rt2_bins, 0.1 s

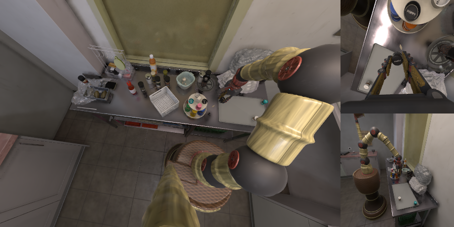R 530 -61 172, 0 -1 -100, 79 62 0, 31. Base. Camera 32 206 928, 34 10 -93, 27 -96 0

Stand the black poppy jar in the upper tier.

0 123 144 136 128 128 115 205 128 128 128
